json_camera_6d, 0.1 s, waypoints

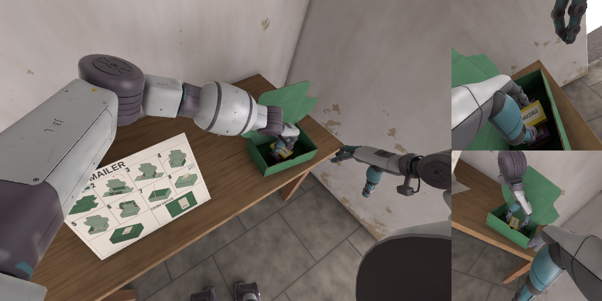R 434 85 658, 0 57 82, -38 -76 53, 119, tips 21 -14 152, 30 130 153, 6 130 154. L 250 -12 833, 0 58 82, -79 50 -35, 47, tips 21 -21 153, 30 -88 154, 6 -89 154. Base. Camera 743, 0 -57 -82
{"right": {"position": [0.434, 0.085, 0.658], "rotation": [-0.923, 0.317, -0.218, -0.385, -0.758, 0.527], "gripper": 0.119, "thumb": [0.021, -0.014, 0.152], "index": [0.030, 0.130, 0.153], "middle": [0.006, 0.130, 0.154]}, "left": {"position": [0.250, -0.012, 0.833], "rotation": [0.607, 0.650, -0.458, -0.795, 0.497, -0.350], "gripper": 0.047, "thumb": [0.021, -0.021, 0.153], "index": [0.030, -0.088, 0.154], "middle": [0.006, -0.089, 0.154]}, "base": [0.000, 0.000, 0.000]}

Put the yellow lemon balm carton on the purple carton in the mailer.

{"right": {"position": [0.435, 0.085, 0.658], "rotation": [-0.923, 0.317, -0.218, -0.385, -0.758, 0.527], "gripper": 0.119, "thumb": [0.021, -0.014, 0.152], "index": [0.030, 0.129, 0.154], "middle": [0.006, 0.131, 0.154]}, "left": {"position": [0.250, -0.010, 0.835], "rotation": [0.608, 0.651, -0.455, -0.794, 0.496, -0.352], "gripper": 0.033, "thumb": [0.022, -0.031, 0.152], "index": [0.030, -0.082, 0.153], "middle": [0.006, -0.086, 0.153]}, "base": [0.000, 0.000, 0.000]}
